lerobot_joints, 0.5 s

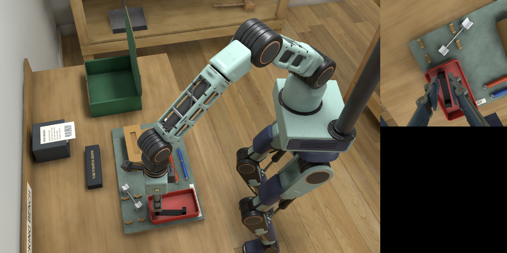R joints -38 47 -1 80 0 53 33, 499 355 81, 1 0 -100, 8 -100 0, 22. Torso joints 388. Base. Camera 427 920 1118, -2 -64 -77, -100 -1 3
{"j1.pos": -37.7, "j2.pos": 46.8, "j3.pos": -0.6, "j4.pos": 80.1, "j5.pos": 0.1, "j6.pos": 52.7, "j7.pos": 32.7, "grip.pos": 16, "t1.pos": 387.7, "forward.pos": 0.0, "left.pos": 0.0, "turn_left.pos": 0.0}

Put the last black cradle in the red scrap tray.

{"j1.pos": -21.4, "j2.pos": 39.4, "j3.pos": 10.2, "j4.pos": 90.7, "j5.pos": -9.1, "j6.pos": 50.4, "j7.pos": -15.7, "grip.pos": 16, "t1.pos": 387.6, "forward.pos": -0.1, "left.pos": -0.1, "turn_left.pos": 0.0}
